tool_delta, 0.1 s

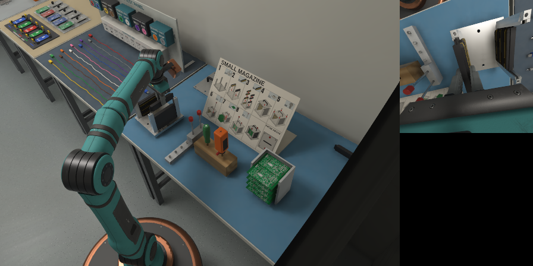R -255 974 1035, 0 100 0, -67 0 74, 17. Base. Camera 1142, -6 76 65, 100 8 0

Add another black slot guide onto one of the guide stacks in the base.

R501500516500499500483 B500500500
